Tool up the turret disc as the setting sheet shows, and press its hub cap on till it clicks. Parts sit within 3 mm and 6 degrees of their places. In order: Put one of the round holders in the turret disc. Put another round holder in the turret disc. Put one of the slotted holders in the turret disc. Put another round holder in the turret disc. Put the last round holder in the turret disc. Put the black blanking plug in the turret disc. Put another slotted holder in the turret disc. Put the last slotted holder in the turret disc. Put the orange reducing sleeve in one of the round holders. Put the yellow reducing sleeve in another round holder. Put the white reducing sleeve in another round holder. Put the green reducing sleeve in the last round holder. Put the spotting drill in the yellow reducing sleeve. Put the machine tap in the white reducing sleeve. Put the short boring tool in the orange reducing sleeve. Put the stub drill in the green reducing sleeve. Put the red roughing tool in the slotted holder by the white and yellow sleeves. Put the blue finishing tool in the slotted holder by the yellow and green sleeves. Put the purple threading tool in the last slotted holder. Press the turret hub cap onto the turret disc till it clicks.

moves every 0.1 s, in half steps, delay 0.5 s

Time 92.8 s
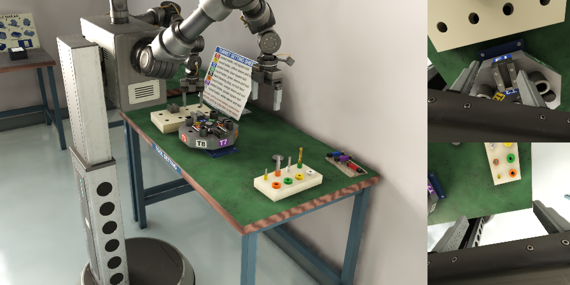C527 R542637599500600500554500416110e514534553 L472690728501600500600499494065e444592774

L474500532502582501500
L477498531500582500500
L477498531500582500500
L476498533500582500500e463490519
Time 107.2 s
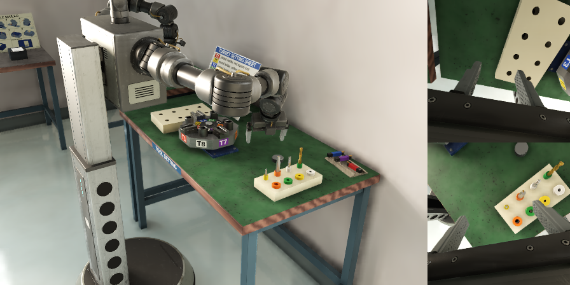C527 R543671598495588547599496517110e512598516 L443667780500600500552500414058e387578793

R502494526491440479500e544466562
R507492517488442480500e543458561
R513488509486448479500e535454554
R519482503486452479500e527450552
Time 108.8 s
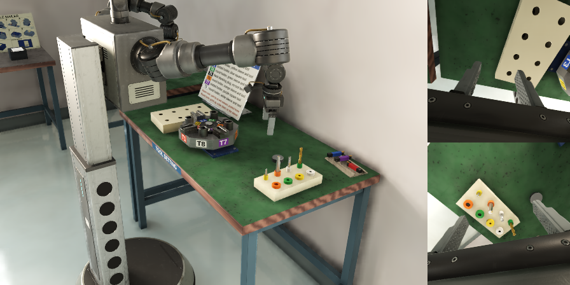C527 R548665615496600505494495600110e539576555 L443667780500600500552500414058e388578793

hold
hold
R500510491502500501460
R504522480503500499460
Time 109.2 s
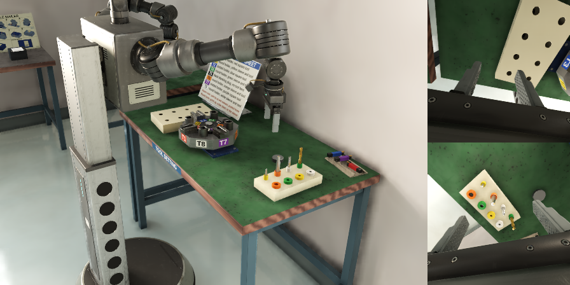C527 R550663613500600500486500599110e539572558 L443667780500600500552500414058e388578793

R506546458501500498460
R511566440500500500460
R513586423500500500473e486566441
R515596420e482578441
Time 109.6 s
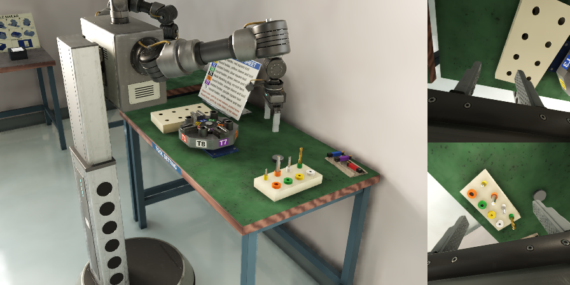C527 R551663613500600500486500599110e539572558 L443667780500600500552500414058e388578793

R513604423e481582447
R511604436e483578459
R507590456
R504576475
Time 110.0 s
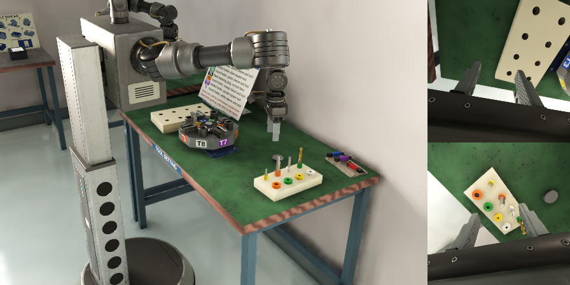C527 R552673604500600500486500599059e538578551 L443667780500600500552500414058e387578793

R503552490
R499534497
R500514500
hold
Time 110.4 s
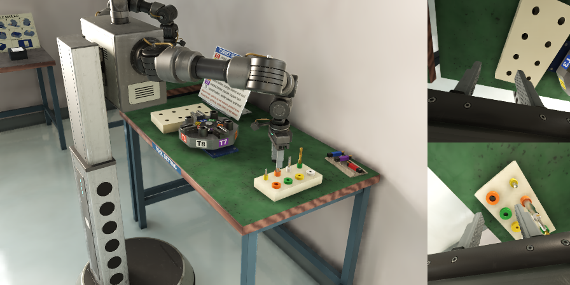C527 R555693590500600500486500599053e535593541 L443667779500600500552500414058e387578793

R499500502
hold
hold
hold
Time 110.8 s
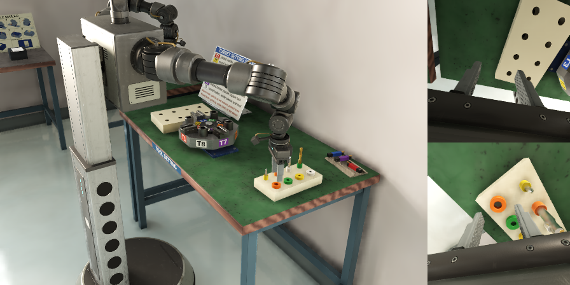C527 R555703588500600500486500599053e535599541 L443667780500600500552500414058e387578793

R500512500
R499526497e502522505
R499540497e502528505
R501542498
R501534498500500500500
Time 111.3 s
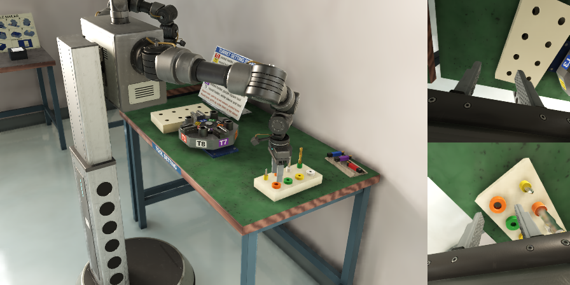C527 R555703588500600501486500599053e535599541 L443667780500600500552500414058e388578793

R500522500
R500510500
hold
hold
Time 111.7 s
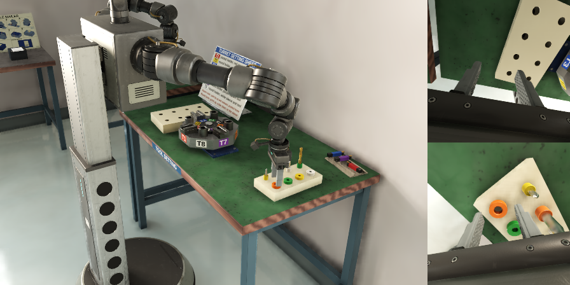C527 R555709588500600500486500599053e535603542 L443667780500600500552500414058e388578793

R498500499500500500460
R500500500500500500460
R500500500500500500460
R500500500500500500464
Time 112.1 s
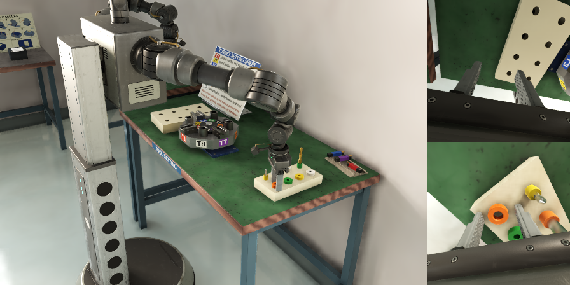C527 R555713588500600500486500599053e536605544 L443667780500600500552500414058e388578793

hold
hold
hold
hold
R500484500
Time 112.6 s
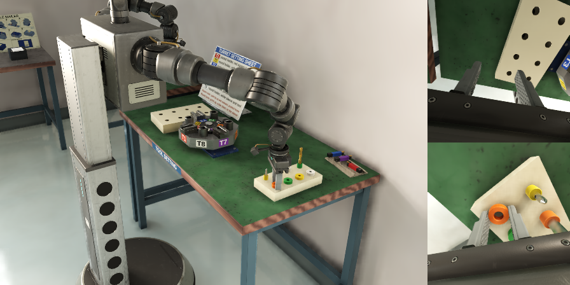C527 R555713588500600500486500599032e536605543 L443667780500600500552500414058e388578793

R500466500
R499442502
R496424507
R488404527
R478396554
R467406584e527454548
R460424610
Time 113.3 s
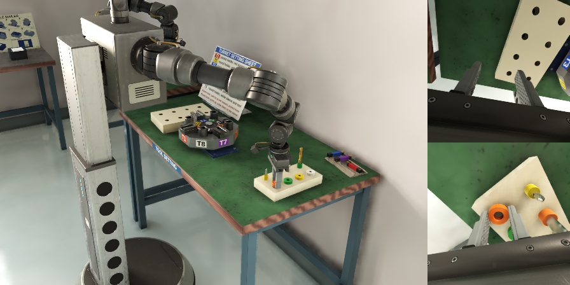C527 R555710588500600500486500599032e535604542 L443667780500600500552500414058e388578793

R453444624
R451458632e548458620
R448472633e542458635
R448480633e533466644
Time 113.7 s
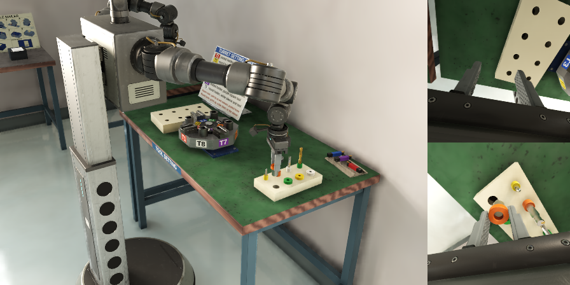C527 R553693592501600501486499599032e535597541 L443667779500600500552500414058e388578793

R445486634e523482645
R447490635e513490643
R449494636e501492648
R448494633
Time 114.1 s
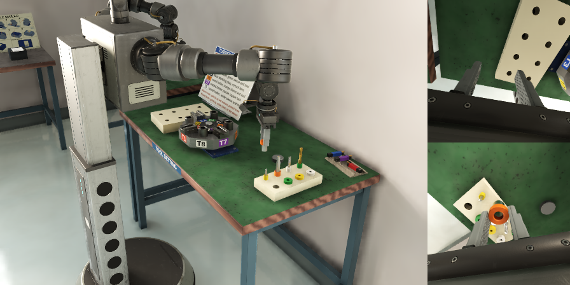C527 R544681616500600500486500599032e543589559 L443667780500600500552500414058e388578793

R447494635e478490644
R448494633e464480641
R450498630e457486633
R452502622e453496620
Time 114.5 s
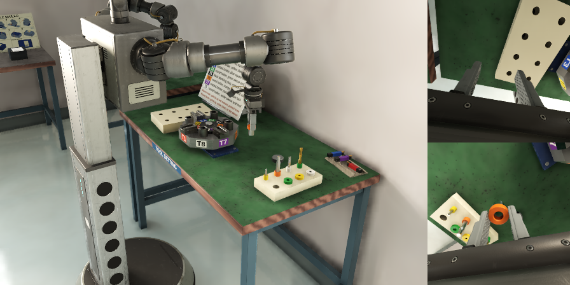C527 R534678642500600500486500599032e548584589 L443667780500600500552500414058e388578793

R459512603
R471524577
R484528543
R494526520
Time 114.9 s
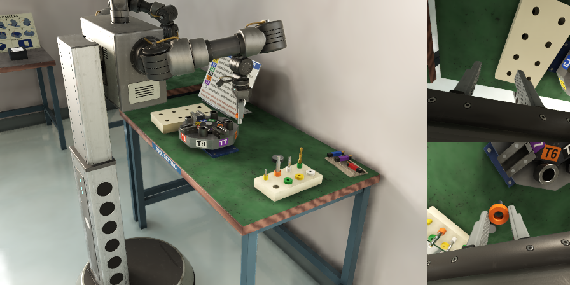C527 R523677669500600500486500599032e544582618 L443667780500600500552500414058e388578793

hold
R501506498
hold
hold
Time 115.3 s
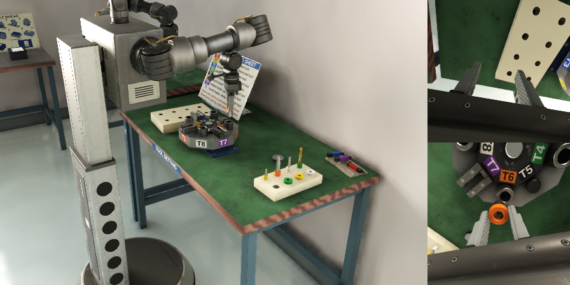C527 R514680691500600500486500599032e534585640 L443667780500600500552500414058e388578793

hold
R498508499
R499518497
R499524497
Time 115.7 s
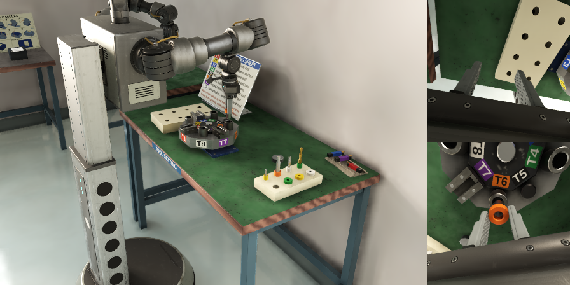C527 R514683692500600500486500599032e534587641 L443667780500600500552500414058e388578793

R501522498
R500522500
R500524500
R498528499
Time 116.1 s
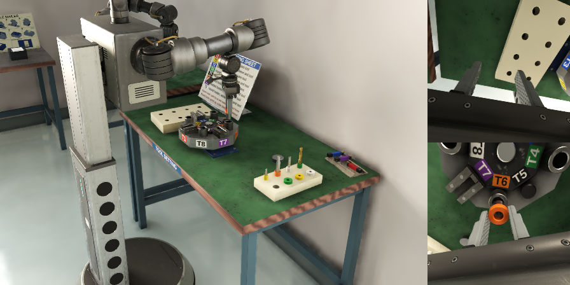C527 R514683692500600500486500599032e534587641 L443667780500600500552500414058e388578793

R499526497
R500520500
R500512500
hold
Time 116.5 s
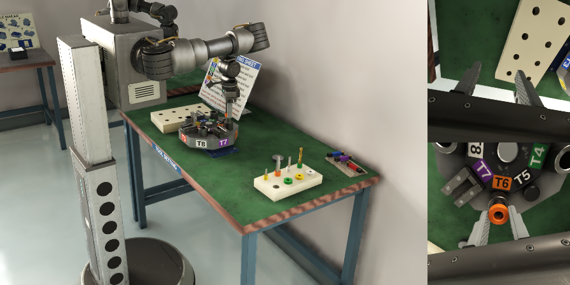C527 R514688692500600500486500599032e534591642 L443667780500600500552500414058e388578793

hold
hold
R500500500500500500514
hold
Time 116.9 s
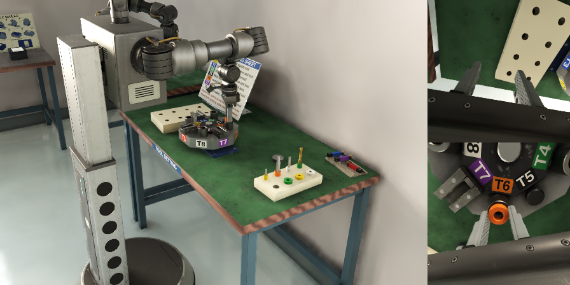C527 R514693692500600500486500599032e534594642 L443667780500600500552500414058e388578793

hold
hold
hold
hold
R499492497
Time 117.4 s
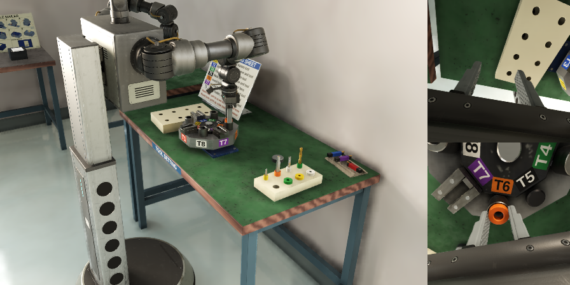C527 R514694692500600500486500599033e534595642 L443667780500600500552500414058e388578793

R499478497
R511462483500500500507
R531450458
R555454425e537452422
R571468400e546466395
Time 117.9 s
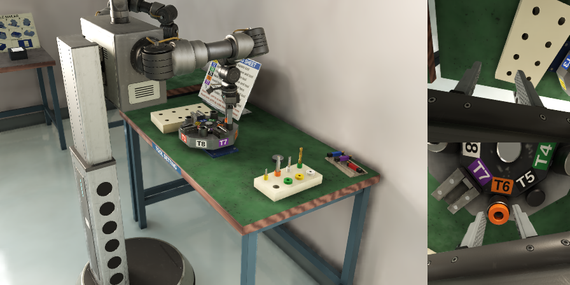C527 R514694692500600500486500599046e534595642 L443667780500600500552500414058e388578793

R581486385e546480379
R582498383e539490374
R583506381e530496374
R583504385e521496378
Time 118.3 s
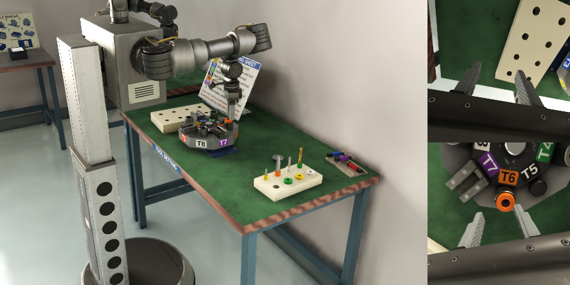C527 R518686687500600500486500599053e536590638 L443668780500600500552500414058e388578793

R583506385e513500380
R582506383e505500387
R582508383
R584508384
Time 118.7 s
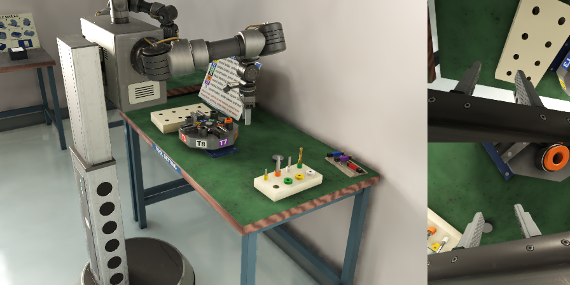C527 R534684665500600501486499599053e545585615 L443667780500600500552500414058e388578793

R584514384
R583518385e487526409
R579530388
R574542394
